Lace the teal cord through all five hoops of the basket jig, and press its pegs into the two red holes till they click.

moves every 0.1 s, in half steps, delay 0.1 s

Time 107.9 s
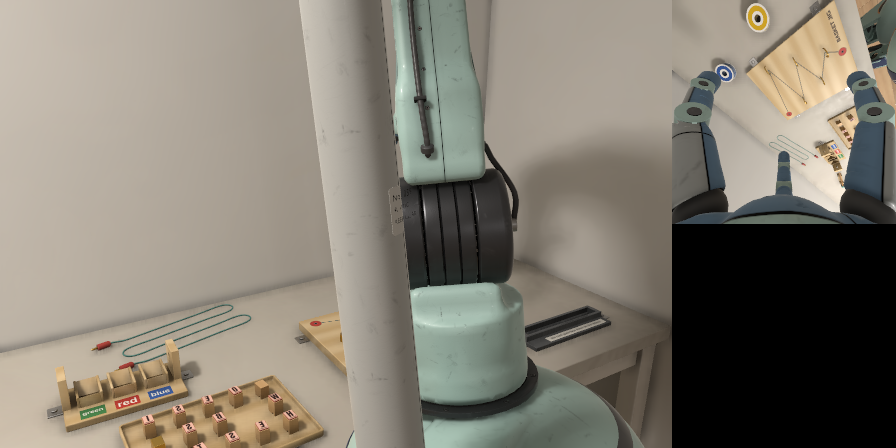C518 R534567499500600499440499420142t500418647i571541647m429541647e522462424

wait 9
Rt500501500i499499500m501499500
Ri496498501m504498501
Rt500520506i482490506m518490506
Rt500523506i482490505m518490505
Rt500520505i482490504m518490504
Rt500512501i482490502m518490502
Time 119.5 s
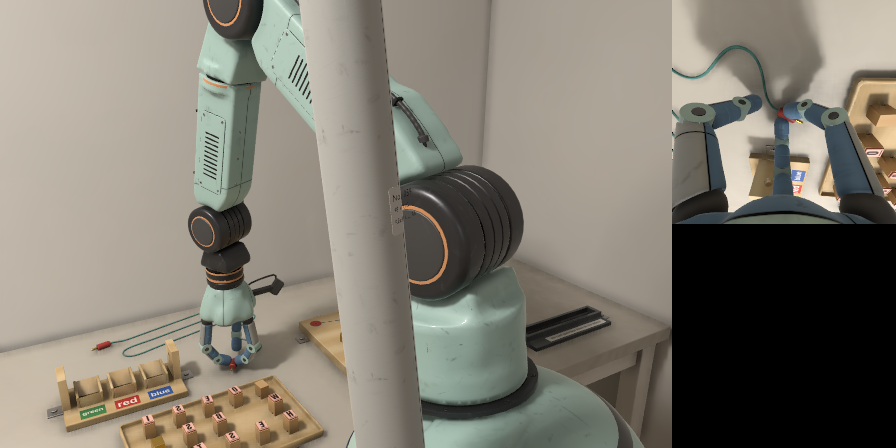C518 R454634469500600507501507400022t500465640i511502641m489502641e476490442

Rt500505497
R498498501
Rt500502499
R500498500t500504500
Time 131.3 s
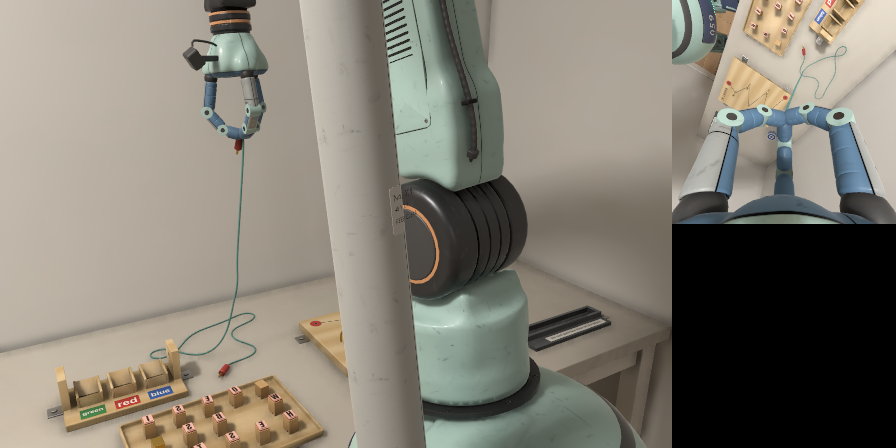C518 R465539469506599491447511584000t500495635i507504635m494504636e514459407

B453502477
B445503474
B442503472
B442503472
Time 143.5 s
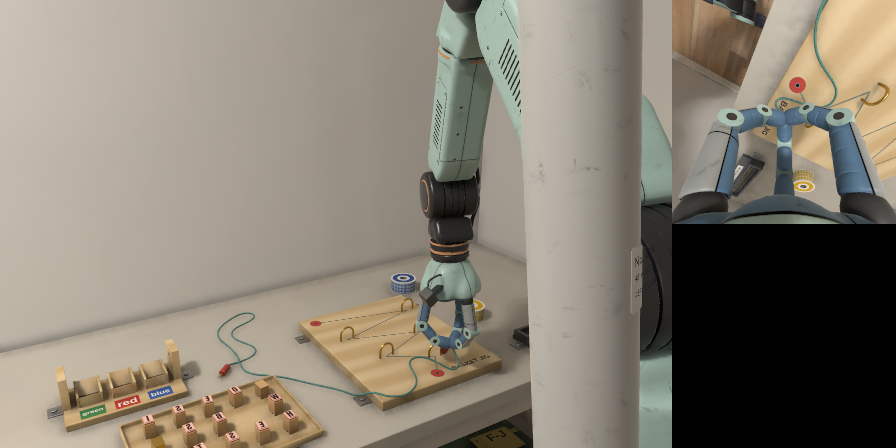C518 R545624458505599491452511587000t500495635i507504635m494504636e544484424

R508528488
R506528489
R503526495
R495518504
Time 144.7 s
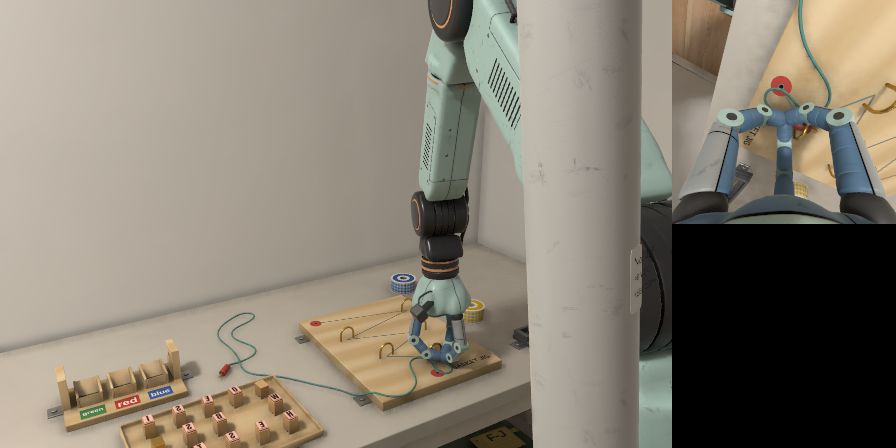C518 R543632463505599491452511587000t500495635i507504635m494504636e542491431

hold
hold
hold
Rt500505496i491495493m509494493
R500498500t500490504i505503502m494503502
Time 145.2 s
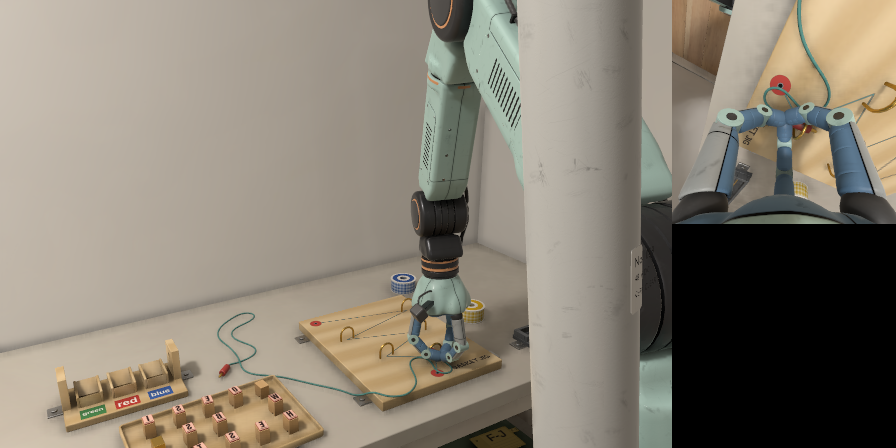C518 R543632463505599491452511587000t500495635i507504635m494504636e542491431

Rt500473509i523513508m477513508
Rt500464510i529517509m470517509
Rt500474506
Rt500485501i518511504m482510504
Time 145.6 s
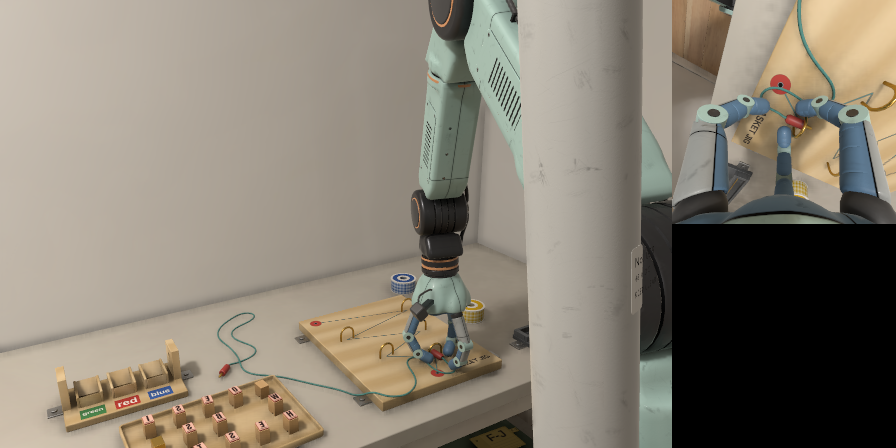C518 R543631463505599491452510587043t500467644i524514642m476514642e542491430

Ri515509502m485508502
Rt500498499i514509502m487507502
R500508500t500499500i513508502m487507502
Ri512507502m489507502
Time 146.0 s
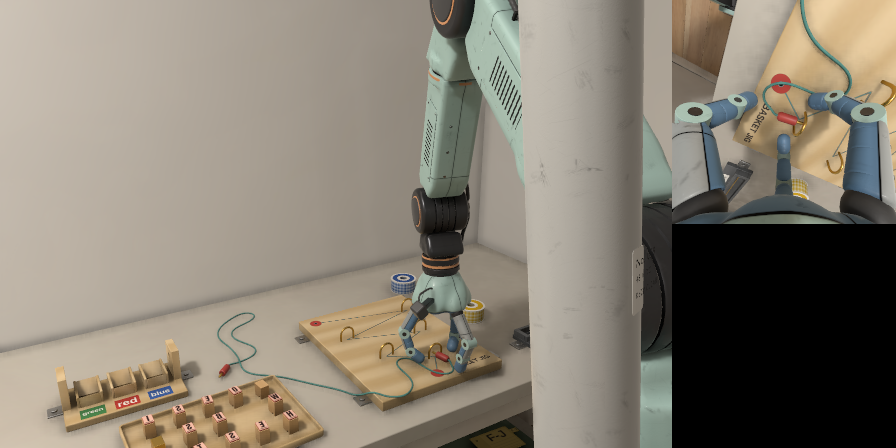C518 R543631463505600491452510587065t500459644i534520643m465520643e542490430

Rm490506502
R500508500i510506503
R502504499
R502500496500500500500
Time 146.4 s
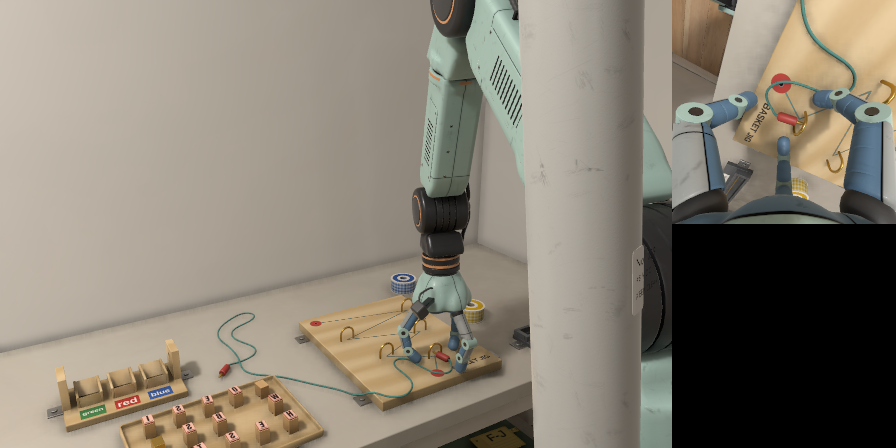C518 R543630463505600492452510587072t500458644i539522644m461523644e542490430

R502496496501500502500i506504502m497502501
R500490494503500503500i504502502m501500501
R500490497i497498500m506496500
Ri493495499m507496499
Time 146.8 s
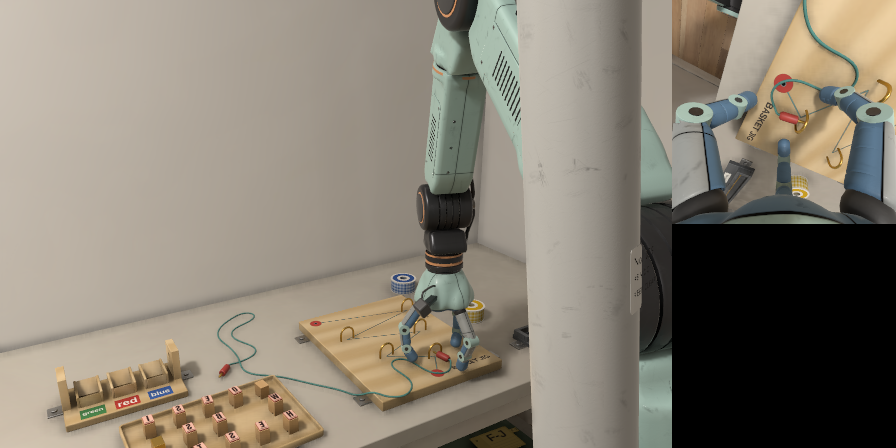C518 R543629463503600493452507587080t500458644i545526646m457525645e543488428

R500498500502500499500i492495498
Rm504498499
R500500500500500500500m502499500
hold
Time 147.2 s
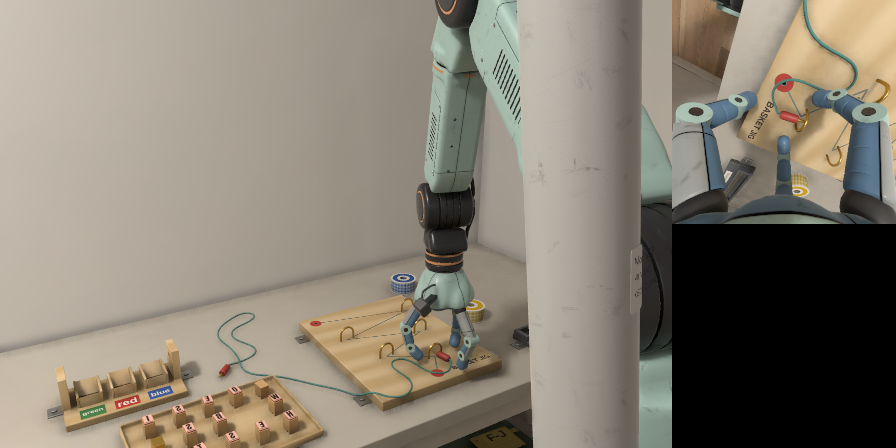C518 R543628462504600494452507587069t500458644i537521644m463521644e543487428

hold
hold
hold
hold
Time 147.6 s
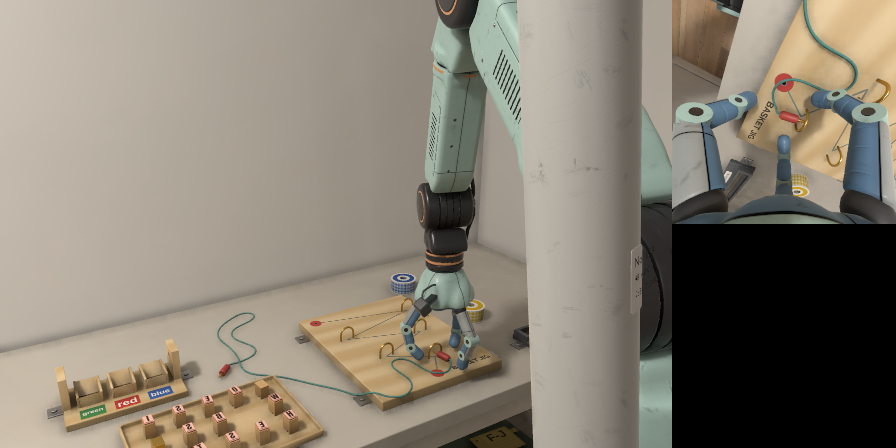C518 R543628463503600494452507587068t500458644i537521644m464521644e543487428

hold
Rt500506502i492496502m508496502
Rt500508505i493496503
Rt500508504i492496502m508495502
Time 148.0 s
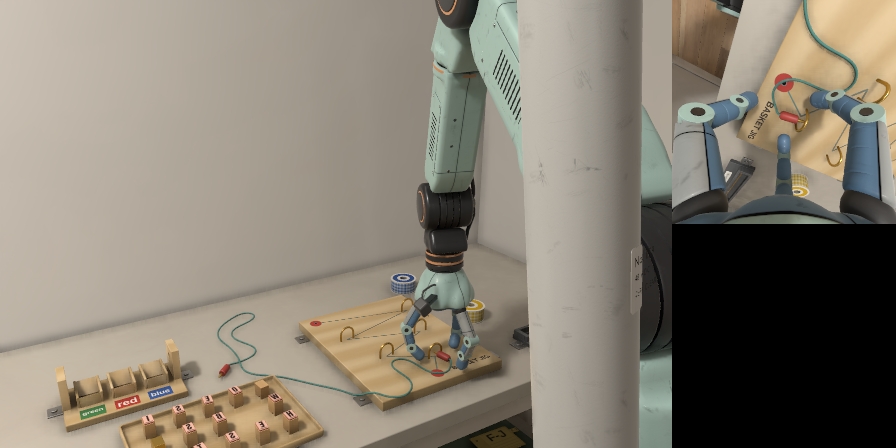C518 R543629463503600494452507587062t500461645i534520645m466520645e543487428

Rt500509504i492495501m507496501
Rt500513501m505497500
Rt500515500
Rt500518497
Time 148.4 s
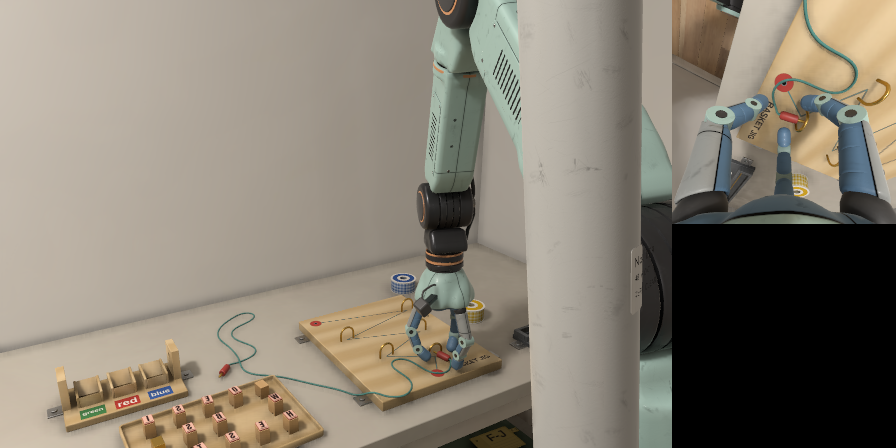C518 R543629463503600494452507587041t500473650i526515647m474515647e543487428

Rt500514497
hold
hold
R497502505
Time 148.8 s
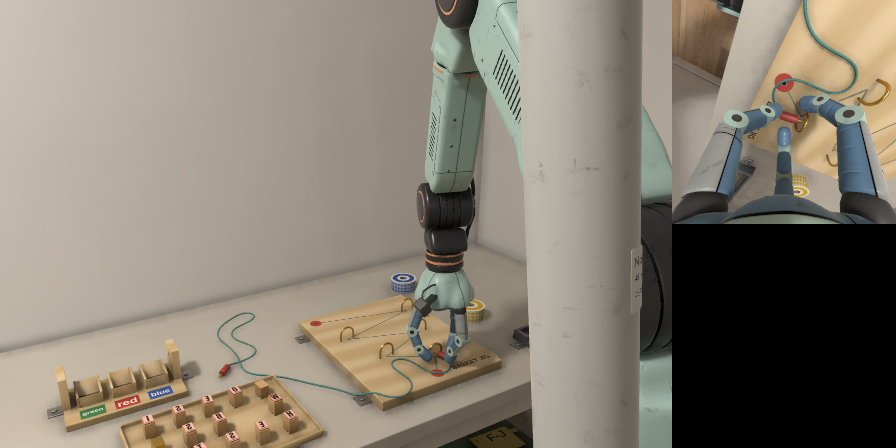C518 R543629463503600494452507587029t500489647i524514647m475515646e543487428

R492506512
R490506519
R489502523
R487500522
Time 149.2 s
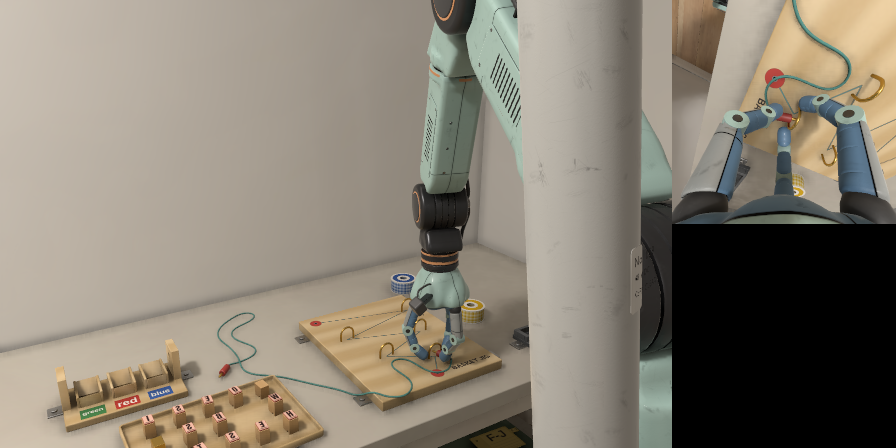C518 R541629466503600494452507587029t500490647i524514647m475515646e543489429

R487500522
R493500514
R498500507t500503499
Rt500507497
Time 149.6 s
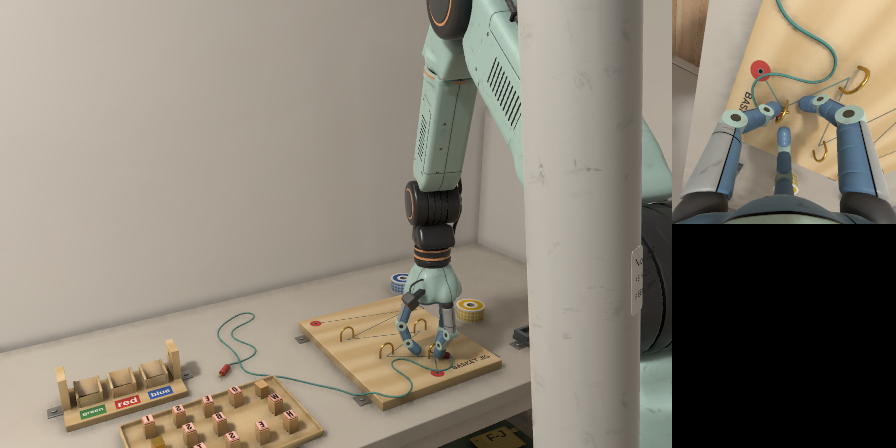C518 R539629469504600494452507587031t500487648i524514647m475515646e542491430

Rt500510495
Rt500498498i491495500m508495500
Rt500491498i493496502m507496502
Rt500491497i493496501m507496501
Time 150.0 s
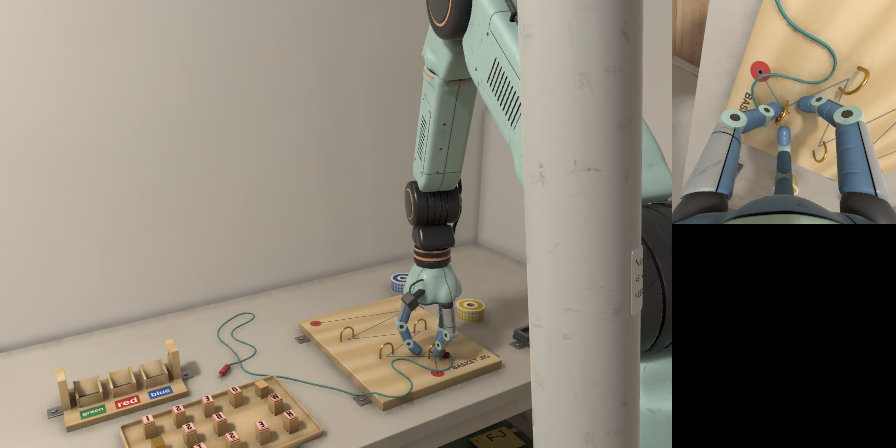C518 R539629469503600494452507587027t500486647i521512647m478513647e542491430

Rt500491497i492495500m507496501
Rt500487499i490495498m509495499
Rt500481502m509495499
Rt500484503i495497499
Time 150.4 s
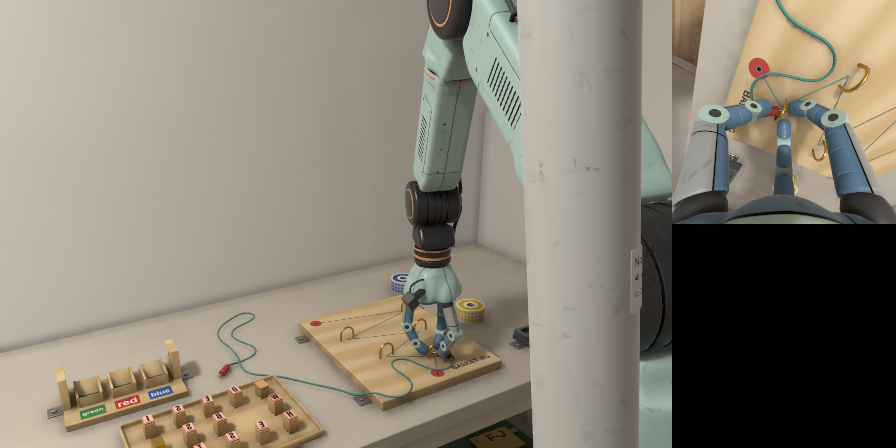C518 R539629469503600494452507587022t500473644i512507647m487508648e542491430

hold
Rt500497501
hold
hold
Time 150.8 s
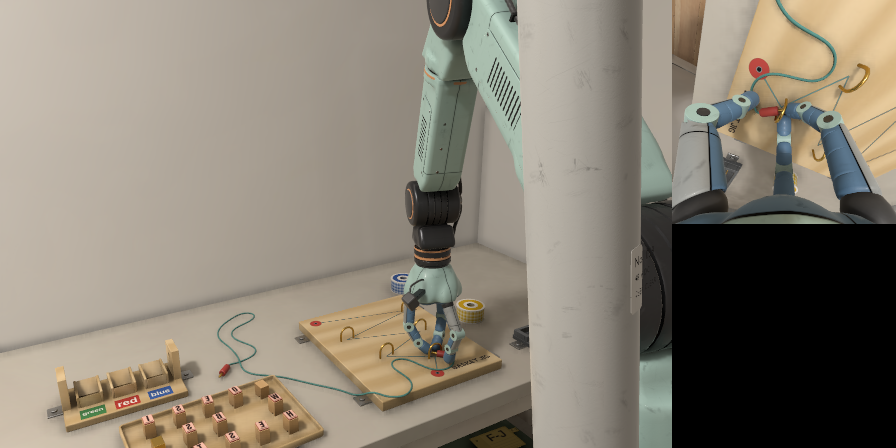C518 R539629469503600494452507587024t500460647i509505647m491505647e542491430

hold
hold
hold
hold
hold
Rt500501500
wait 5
Ri507504500m493504500
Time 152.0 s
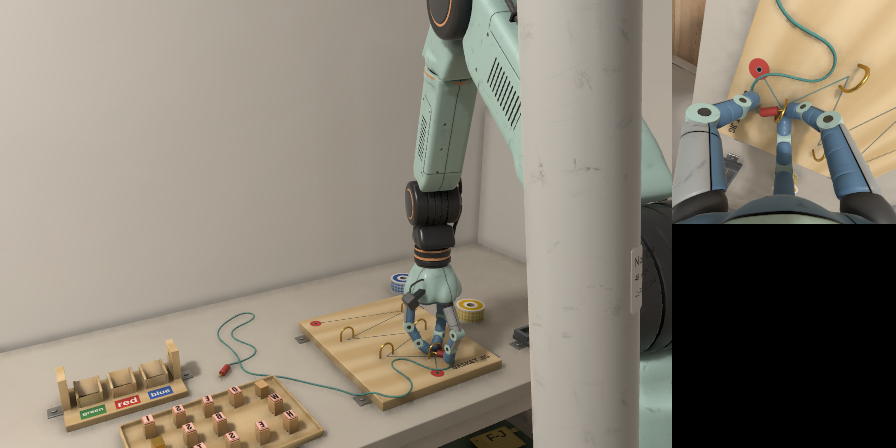C518 R539629469503600494452507587023t500461647i509505647m491505647e542491430

hold
Ri507504499m493504499
Ri507504499m493504499
Ri508505500m492505500
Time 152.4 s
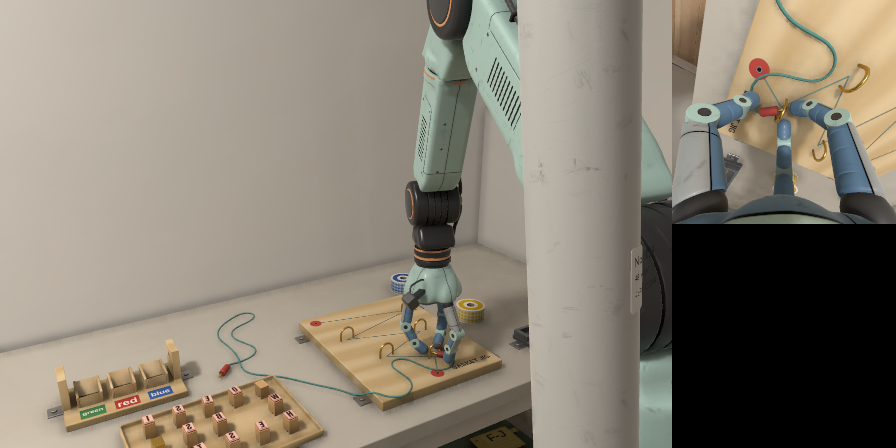C518 R539629469503600494452507587033t500461647i515508646m485509646e542491430

Ri510506500m490505500
Ri511506501m489506501
Ri509505501
hold
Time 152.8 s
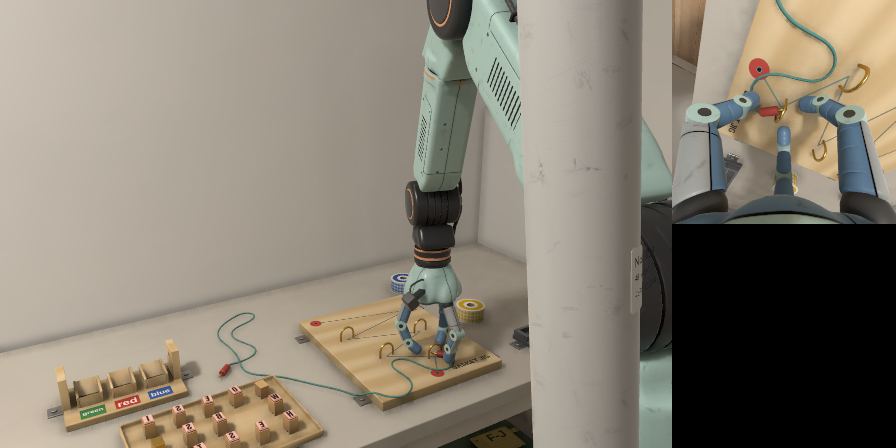C518 R539629469503600494452507587050t500461647i526515646m474515646e542491430

hold
R506500492500498500500
R511500482500494500500
R513500478500492500500
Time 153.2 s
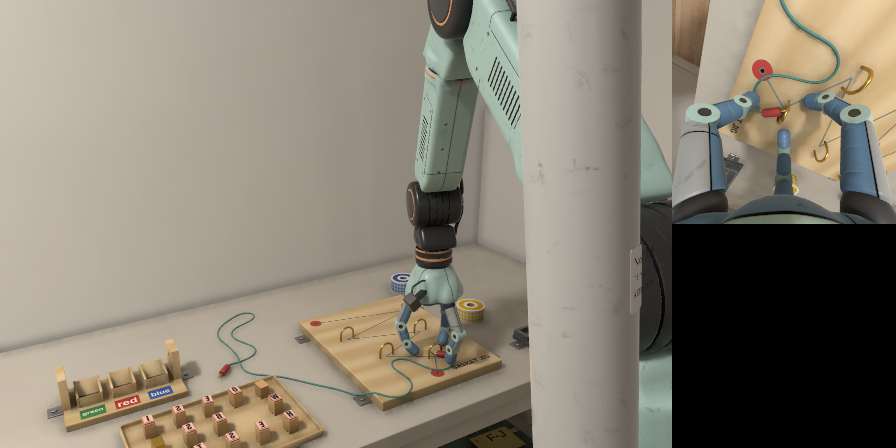C518 R540629468503600494451507587055t500461647i529517647m471516647e542490430

R513500481500490500500
R512500489500482500500
R511500498500472500500
R511500504500470500500
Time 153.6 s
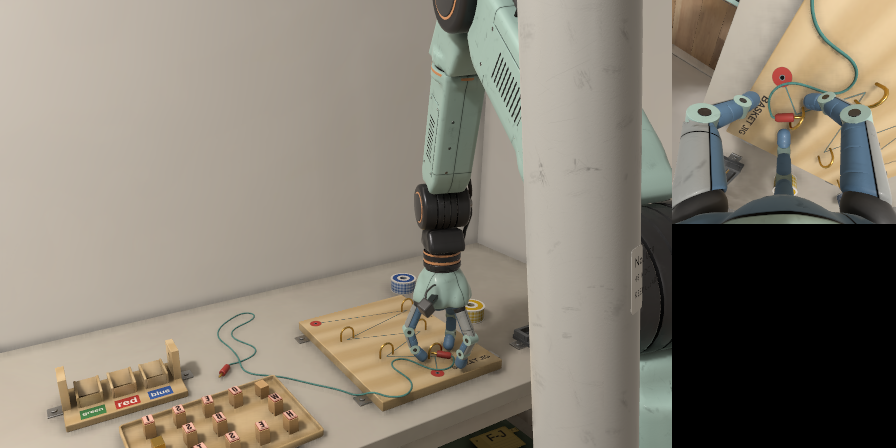C518 R543629465504600494441507580055t500461647i530517647m471516647e543489429

R510500505500468500500
R508500506499468498500
R507500505499470498500
R504502502500484500500
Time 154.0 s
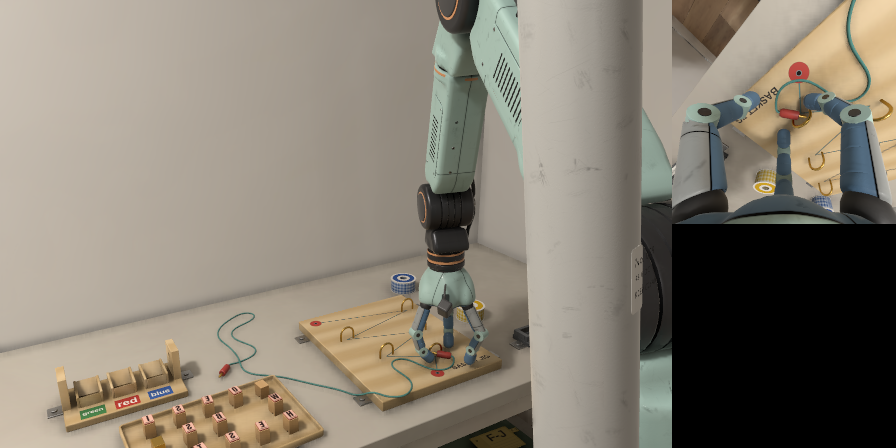C518 R545629466505600495423507564055t500461647i530517647m471516647e544489429

hold
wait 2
Ri493496502m507496502
hold
Ri493496502m507496502
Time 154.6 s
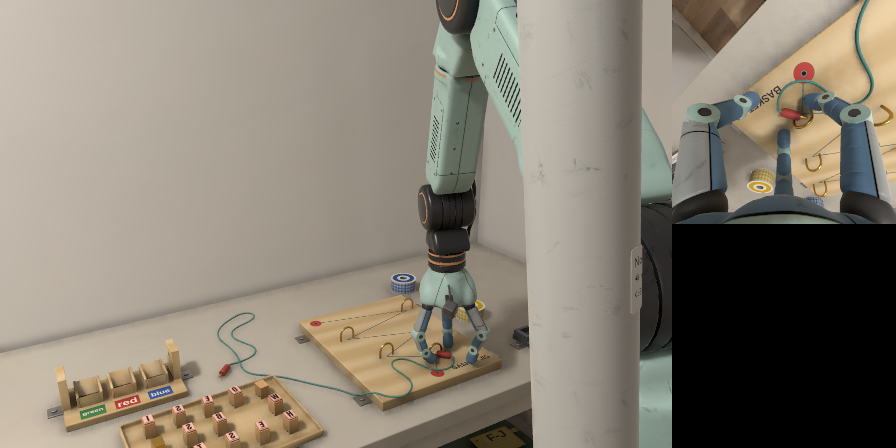C518 R545630466505600495421507560054t500461647i529517647m472516647e544489429

Ri493496502m509495501
R501500502i493496501m510495499
Ri492496501m511494498
Ri491495499m510494497
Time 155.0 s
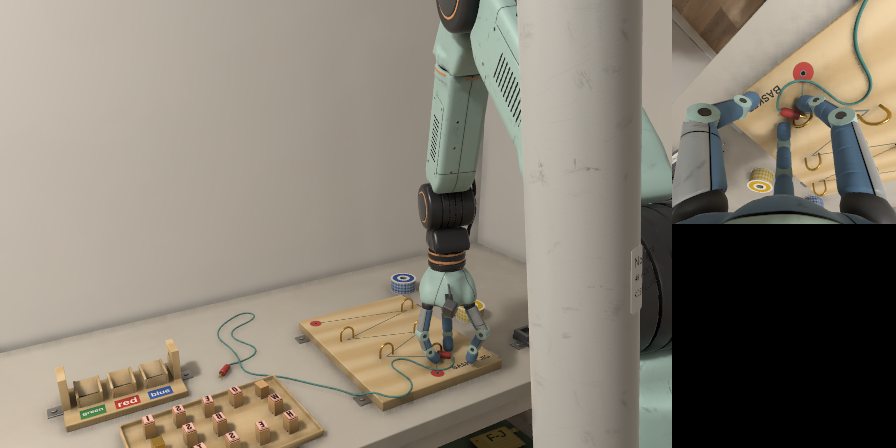C518 R545629466505600495421507560041t500461647i522512650m482510649e544489429

Ri488494497
Ri488494496
hold
Ri491496497m504499499
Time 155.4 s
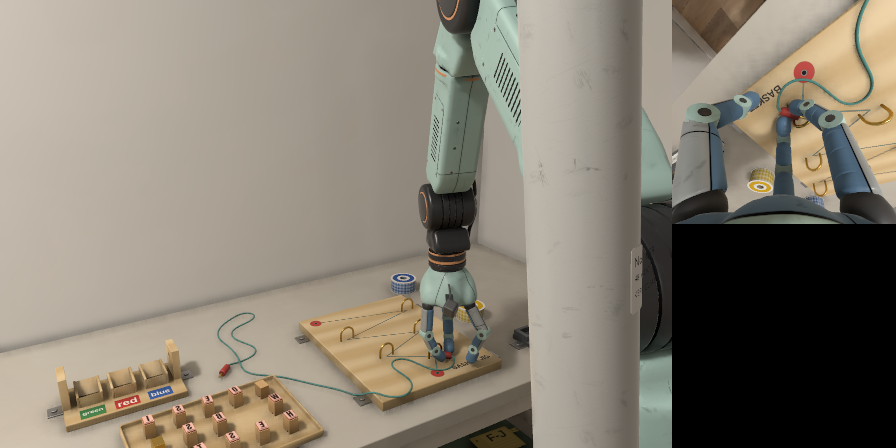C518 R545629466505600495421507560028t500461647i513507649m489505647e544489429

R500500500m506500498
R500500500500502500500m509500498
R496502498500514500500m510500497
R492502494500528500500m511500496
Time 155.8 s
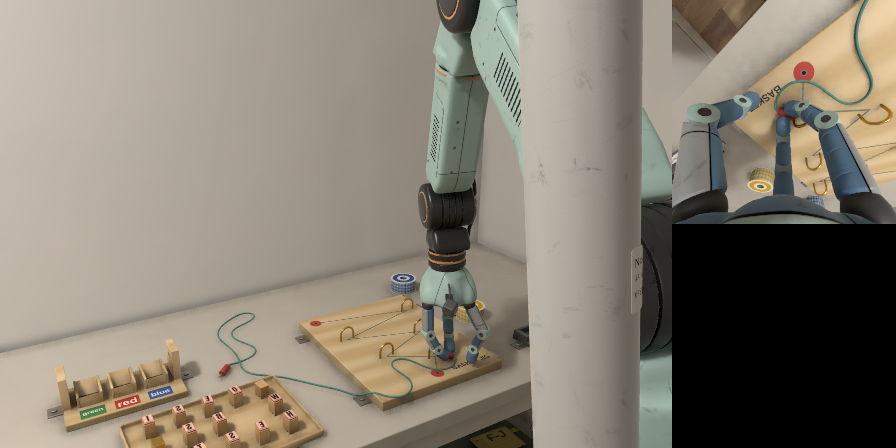C518 R545629466505600495421507561025t500461647i510503649m490505647e544489429

R491502492500536500500m512500495
R491502492500538500500
R491502492500538500500
R489504494500536500500
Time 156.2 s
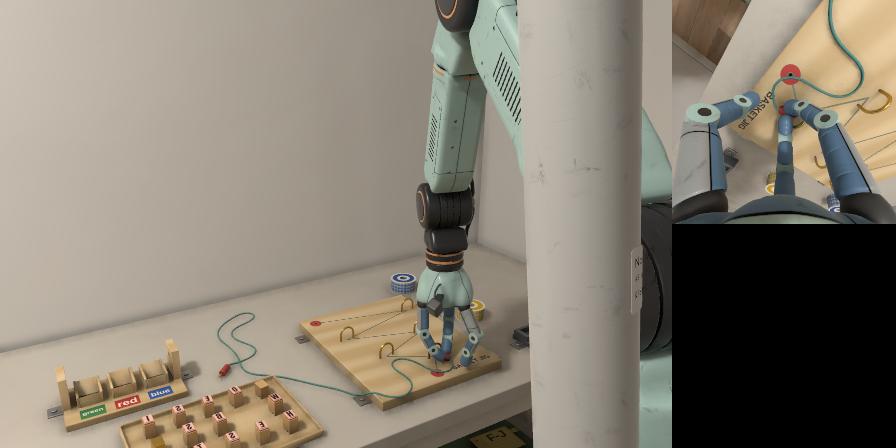C518 R544629465504600495438507578024t500461647i511502648m494506647e543488429

R493504495500522500500
hold
hold
Rt500510500i508505500m493504500
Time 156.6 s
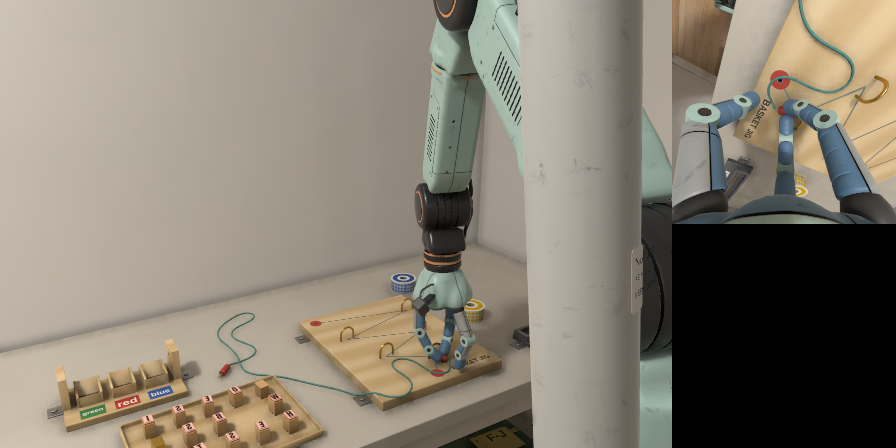C518 R543629464504600494452507587023t500461647i511501648m494507646e543488428

Rt500509504i507504500
Rt500510503
Rt500512501i507504499m493504499
Rt500517498i510505501m493504499
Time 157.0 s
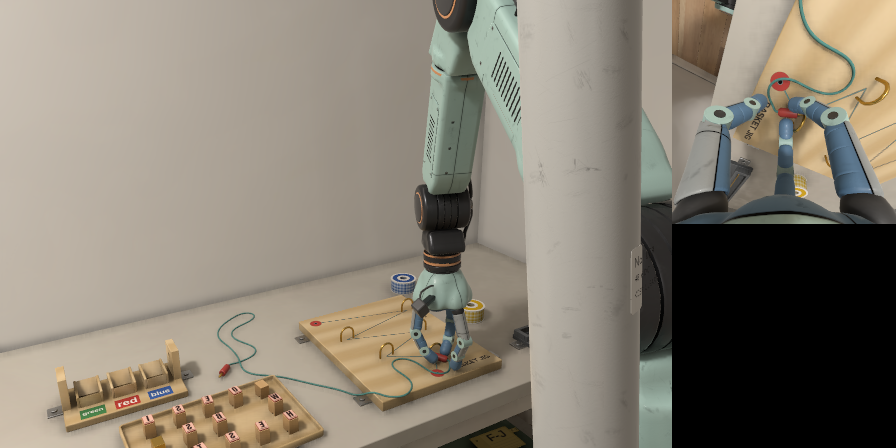C518 R542629464504600494452507587026t500471650i517505648m488510646e543488429

Rt500518497i508505501m493505499
Rm493506499
Ri502501501m491507500
Rm489508501
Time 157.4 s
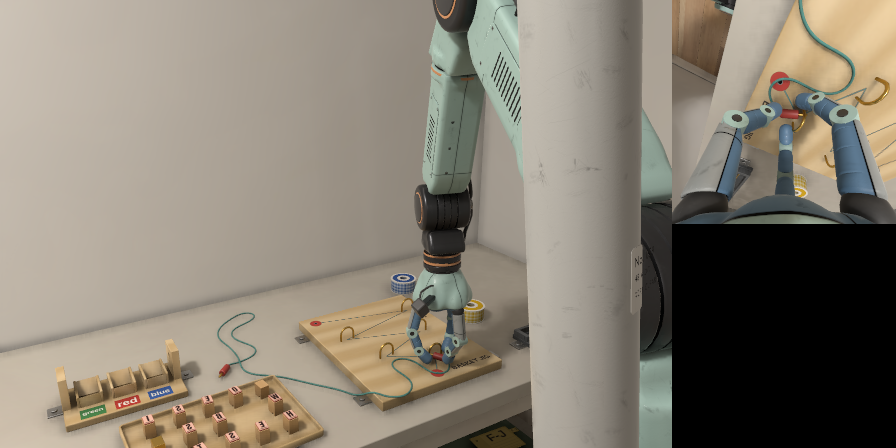C518 R542629464504600494452507587025t500490647i525510649m480515645e543488429

Rm494503503
Ri500502499m500498502
Ri499503498m504496501
Rm504496500
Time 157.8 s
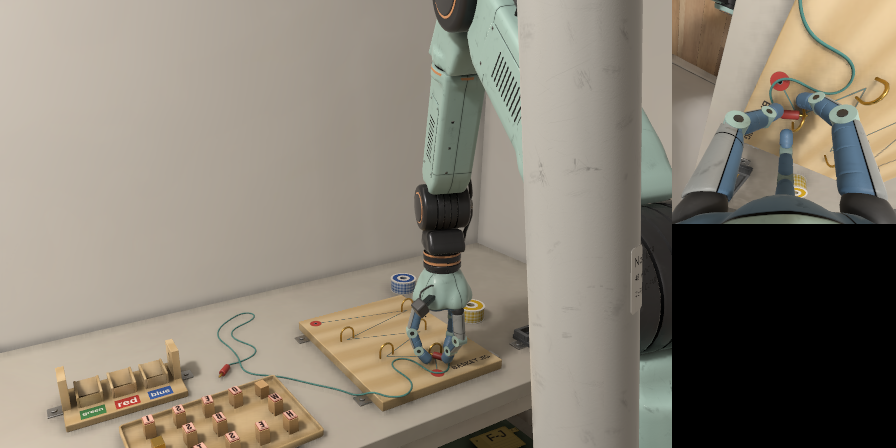C518 R542629464504600494452507587030t500491647i525510649m474519647e543488429

Ri500502499m502497500
Rt500498500i499502499m499498500
Rt500490498i492497501m506494501
Rt500490499
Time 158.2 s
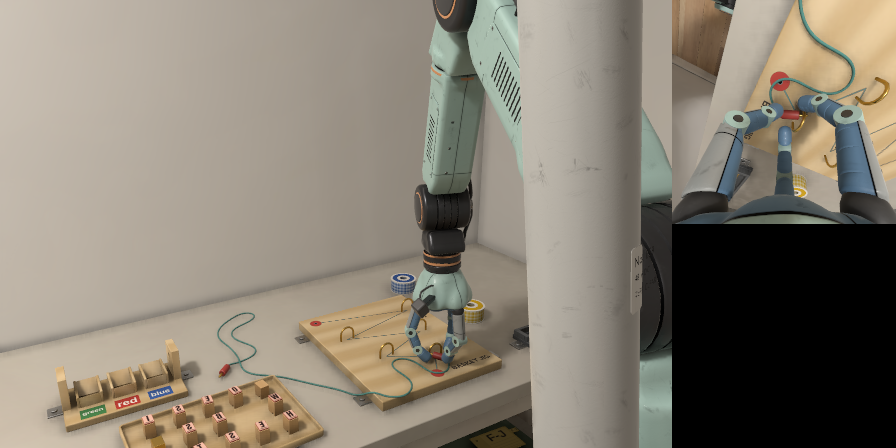C518 R542629464504600494452507587028t500490647i524513647m476515647e543488429

Rt500488500i493496501m507495501
Rt500490501i490495499m509495500
Ri491495498m510495499
Rm509495498
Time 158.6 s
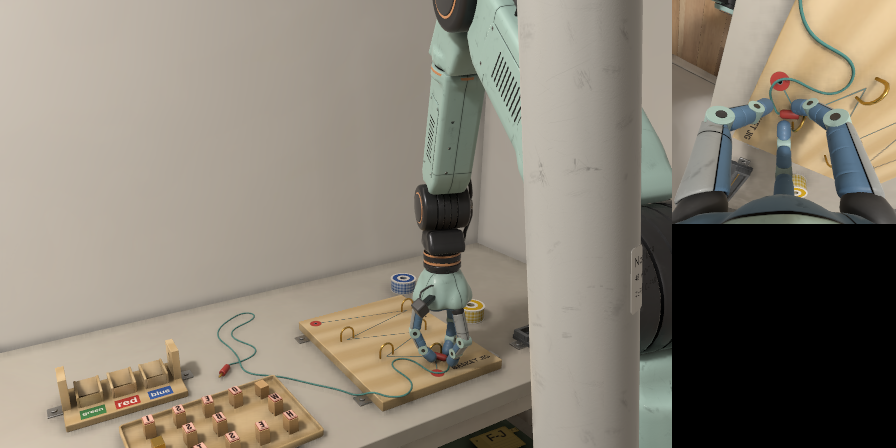C518 R542629464504600494452507587023t500476646i514508648m484509648e543488429

hold
Ri495498499m507496498
Ri493497498m509496497
Ri491497497m510496496
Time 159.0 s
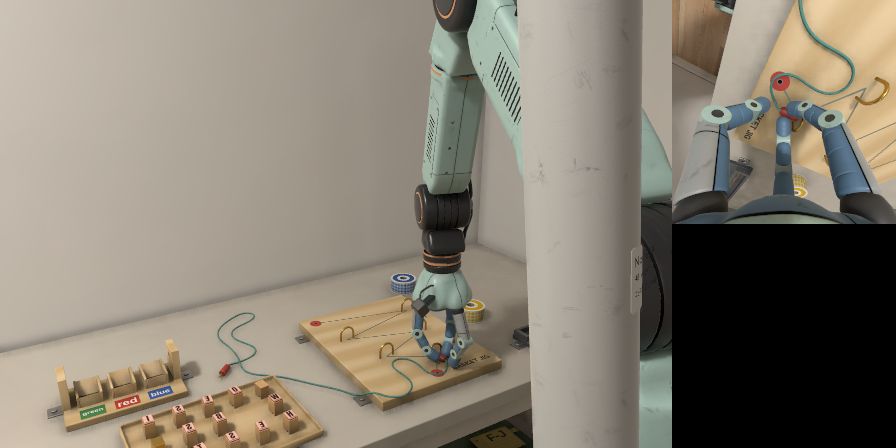C518 R542629464504600494452507587018t500474647i511505648m490505648e543488429

R500500500i489497495m511497495
Ri487498494m511499494
Ri486499493m511501494
R500502503
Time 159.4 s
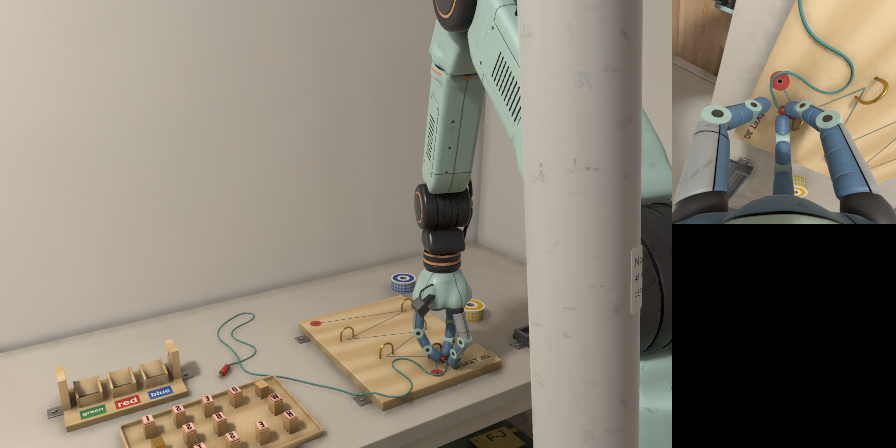C518 R542629464504600494452507587015t500474647i510504647m491503647e543488429

R497502505
hold
R500500503i500502500m503502500
Rm504503500
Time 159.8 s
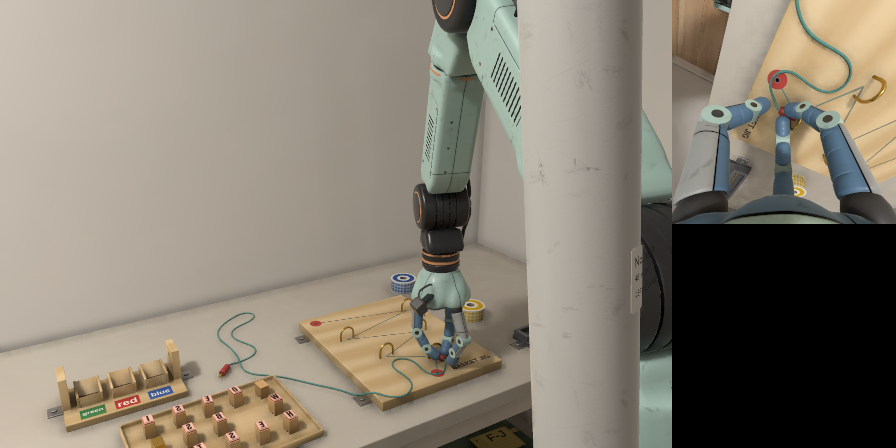C518 R542629464504600494452507587015t500474647i509504647m490504647e543489429

Ri499503499m505503500
Ri497503499m506503499
Rt500502500i499504499m503503500
Rt500511501i503505499m495507499
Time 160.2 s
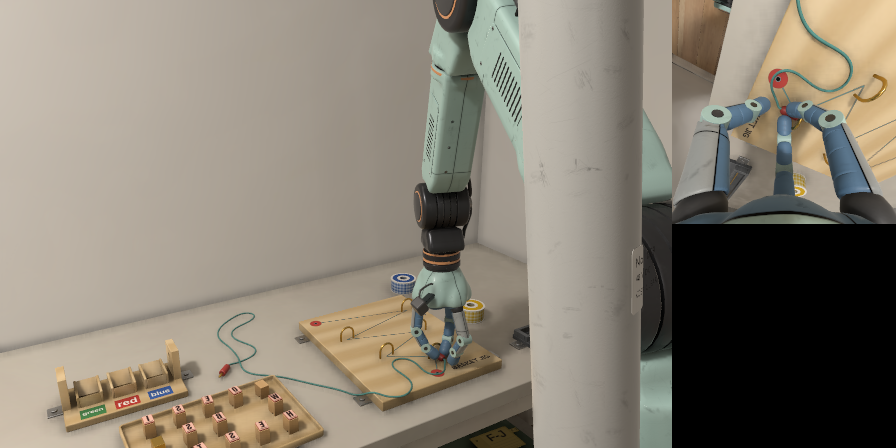C518 R542629464504600494452507587017t500474647i511506647m491506647e543489429

R498502501i506506499m494506499
Rt500513500i508506500m493506499
Rt500514497i508505502m491505500
Ri505502503m492504501
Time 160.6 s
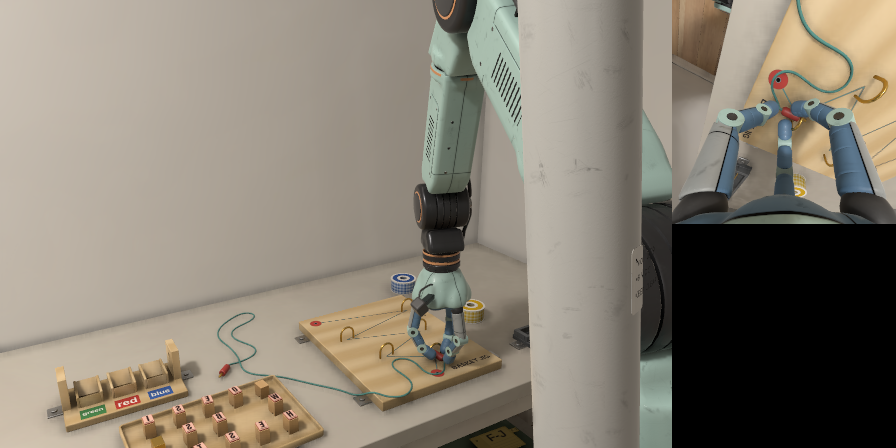C518 R542629464504600494452507587017t500486647i516510646m486509646e543489429

Ri497497502m494502503
Ri493494501m502497502
Ri493495501m505496502
Ri491495499m506496500
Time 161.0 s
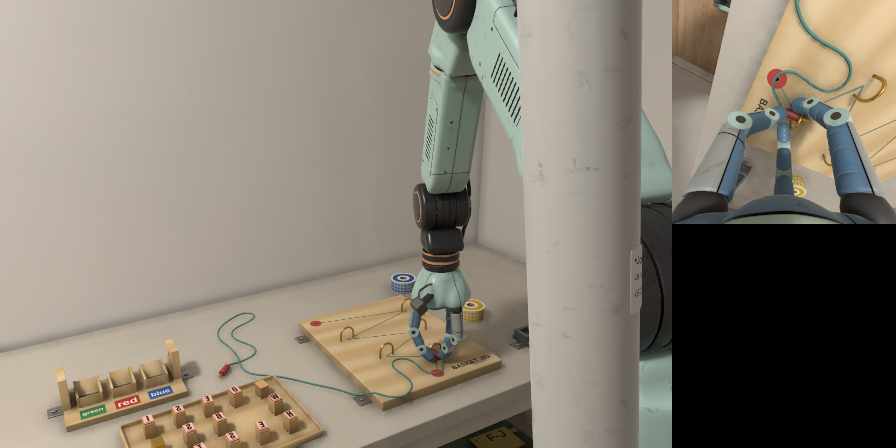C518 R542629465504600494452507587014t500495645i516507649m480511648e543489429

Ri496499498m504498499
Ri499501498
Ri502503498m502500499
Rt500497502m499501499
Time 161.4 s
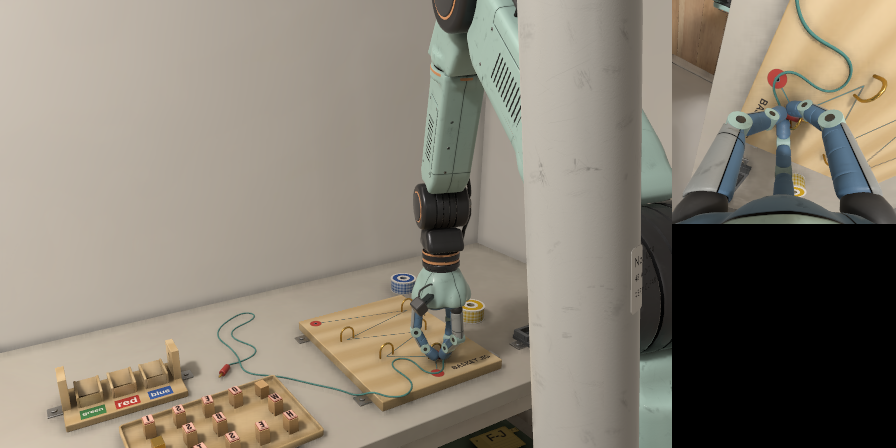C518 R542629465504600494452507587007t500495645i512505647m485508648e543489429

Ri506506499m493505499
Ri506507499
Ri505507499m492505500
Ri505508498m494504500
